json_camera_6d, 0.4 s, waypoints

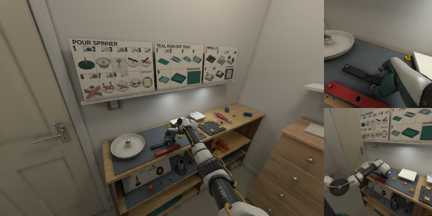R 38 239 850, -41 89 20, -47 -39 79, 21, tips 15 21 124, 15 72 125, 6 43 74, -10 40 66, -21 40 60. Base. Head -38 24. Camera 617, 2 -90 -44
{"arm": {"position": [0.038, 0.239, 0.850], "rotation": [-0.785, -0.228, -0.577, -0.468, -0.393, 0.792], "gripper": 0.021, "thumb": [0.015, 0.021, 0.124], "index": [0.015, 0.072, 0.125], "middle": [0.006, 0.043, 0.074], "ring": [-0.010, 0.040, 0.066], "little": [-0.021, 0.040, 0.060]}, "base": [0.000, 0.000, 0.000], "head": [-0.655, 0.419]}

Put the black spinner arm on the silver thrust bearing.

{"arm": {"position": [0.034, 0.248, 0.852], "rotation": [-0.788, -0.227, -0.572, -0.460, -0.400, 0.793], "gripper": 0.022, "thumb": [0.015, 0.020, 0.124], "index": [0.015, 0.072, 0.125], "middle": [0.006, 0.043, 0.074], "ring": [-0.010, 0.041, 0.066], "little": [-0.021, 0.039, 0.060]}, "base": [0.000, 0.000, 0.000], "head": [-0.655, 0.420]}
